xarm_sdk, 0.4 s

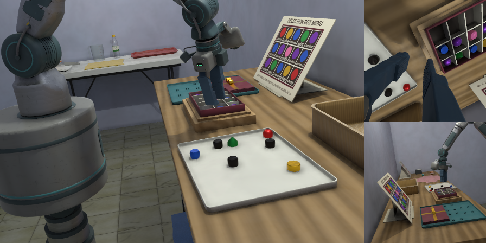R 481 -279 110, 21 11 -97, 85 48 24, 33. Base. Camera -7 -1086 376, 39 86 -33, 89 -44 -11
arm.set_servo_cartesian([481.0, -279.2, 110.2, 166.4, 0.1, 119.5])
arm.set_gripper_position(308)
base.move(0.0, 0.0, 0.0)

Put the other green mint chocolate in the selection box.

arm.set_servo_cartesian([456.5, -367.6, 87.5, 166.9, 0.3, 137.8])
base.move(0.0, 0.2, 0.0)
